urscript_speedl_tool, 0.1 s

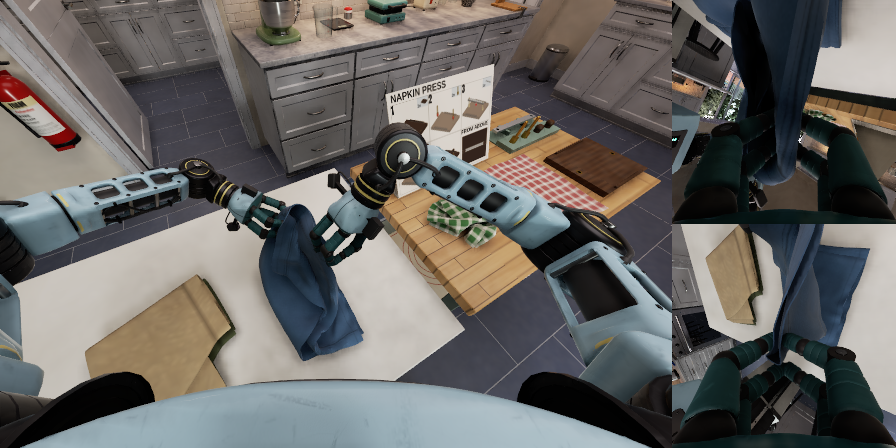R -15 382 203, -47 83 -30, 70 56 44, 0, tips 19 -10 130, 19 5 127, -19 5 128, -19 -5 128. L -119 442 308, 86 43 -28, 12 37 92, 0, tips 18 9 128, 19 -8 128, -19 -10 130, -19 6 128. Base. Head 0 54. Camera 621, 0 81 58, 100 0 0

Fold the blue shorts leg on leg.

speedl(in_tool([0.009, -0.102, 0.001, -0.18, -0.03, 0.01]), a=5) # right
rq_move(255) # right
set_thumb([0.000, 0.000, 0.000]) # right
set_index([0.000, 0.000, 0.000]) # right
set_middle([0.000, 0.000, 0.000]) # right
set_ring([0.000, 0.000, 0.000]) # right
speedl(in_tool([0.001, -0.053, -0.056, 0.10, -0.31, 0.31]), a=5) # left
rq_move(255) # left
set_thumb([0.000, 0.000, 0.000]) # left
set_index([0.000, 0.000, 0.000]) # left
set_middle([0.000, 0.000, 0.000]) # left
set_ring([0.000, 0.000, 0.000]) # left
set_base([0.000, 0.000, 0.00])
set_head([0.00, 0.00])
